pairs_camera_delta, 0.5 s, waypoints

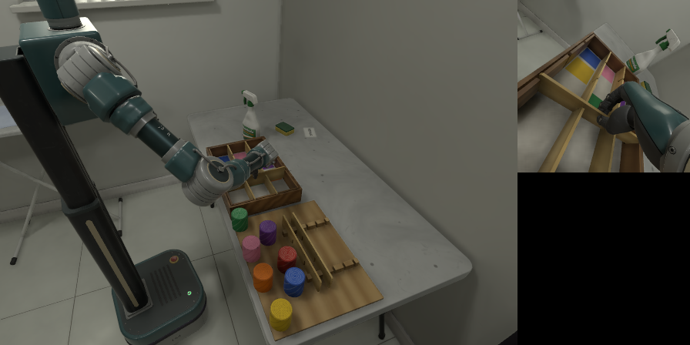R -19 10 1158, 5 71 70, -35 -65 68, 0, tips 14 39 124, 22 53 125, 7 53 125, -11 43 56, -22 41 51. Base. Camera 815, 0 -78 -63

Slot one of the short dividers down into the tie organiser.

position x=+0 y=+11 z=+9 rotation rx=-0.1 ry=-0.1 rz=+0.0 thumb thumb_x=+5 thumb_y=+32 thumb_z=-16 index index_x=-2 index_y=-14 index_z=-6 middle middle_x=-3 middle_y=-16 middle_z=-9 ring ring_x=+0 ring_y=+0 ring_z=+0 little little_x=+0 little_y=+0 little_z=+0 | base forward=+0 left=+0 turn_left=+0.0
